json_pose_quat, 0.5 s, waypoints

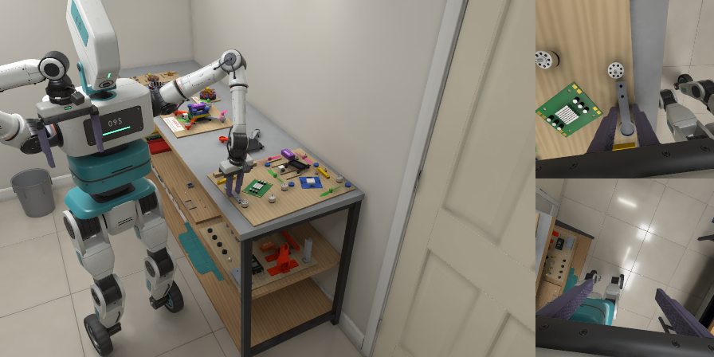R 318 -194 404, 0 0 -100, 0 -100 0, 128. L 326 364 33, -19 2 -98, -12 -99 0, 32. Base. Camera 1452 -514 1020, -61 58 -54, 67 74 3
{"right": {"position": [0.318, -0.194, 0.404], "rotation": [0.000, -1.000, 0.000, 0.000], "gripper": 0.128}, "left": {"position": [0.326, 0.364, 0.033], "rotation": [0.007, -0.994, 0.058, 0.097], "gripper": 0.032}, "base": [0.000, 0.000, 0.000]}

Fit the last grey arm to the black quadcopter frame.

{"right": {"position": [0.318, -0.194, 0.403]}, "left": {"position": [0.326, 0.364, 0.031], "rotation": [0.007, -0.994, 0.058, 0.096], "gripper": 0.000}}
